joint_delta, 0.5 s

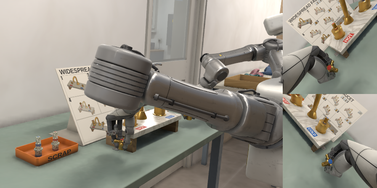R joints 100 89 -93 130 -102 53 -128, 487 -232 58, -2 -1 -100, 95 31 -3, 16, tips 15 31 134, 26 64 135, 6 63 135, -11 45 62. L joints 93 90 -86 130 -102 55 -129, 486 241 57, -3 1 -100, -96 29 3, 17, tips 15 -31 134, 25 -65 135, 6 -63 135, -11 -44 64. Torso joints 555. Base. Camera -112 996 428, 56 -80 -21, -81 -58 5

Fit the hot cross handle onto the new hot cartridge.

R576442539377723533252485t501517495i498491497m499494497r500501499 L570437554376707547255485t501484496i499508498m500508497r500498496 B500500500
